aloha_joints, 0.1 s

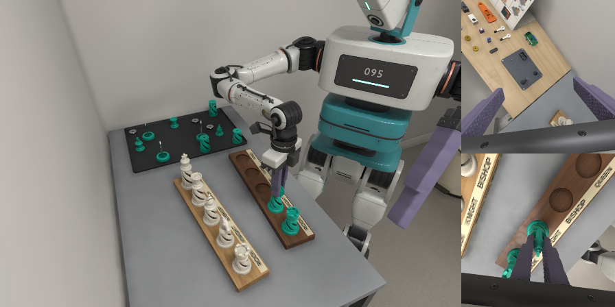R joints 79 35 -80 104 83 -95 166, 439 -130 898, 0 1 -100, -99 14 0, 16. L joints 116 23 -87 50 92 -81 59, 701 187 1221, 55 -14 -82, 38 -83 40, 128. Torso joints 353. Camera 1008 80 1506, -65 -44 -62, -55 84 -1
[2.018, 0.397, -1.527, 0.873, 1.607, -1.411, 1.027, 1.00, 1.380, 0.615, -1.400, 1.824, 1.443, -1.654, 2.898, 0.13, 0.353]

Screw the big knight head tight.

[2.018, 0.399, -1.527, 0.874, 1.607, -1.411, 1.027, 1.00, 1.383, 0.609, -1.406, 1.823, 1.435, -1.663, 2.903, 0.44, 0.353]
